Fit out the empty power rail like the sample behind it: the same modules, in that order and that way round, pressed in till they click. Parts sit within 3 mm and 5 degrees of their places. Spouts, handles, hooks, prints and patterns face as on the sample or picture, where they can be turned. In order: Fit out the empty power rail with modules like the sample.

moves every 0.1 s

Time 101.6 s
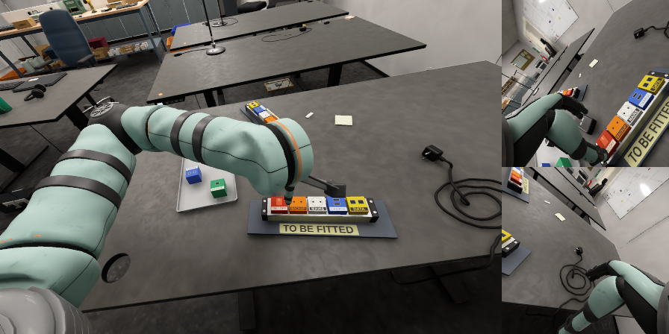C547 R595582283500600500542500591081t513490603i518589604m503590605e621528196 L506588314500600500478500402063t513499604i518424605m503423605e432548320

L499499499
done
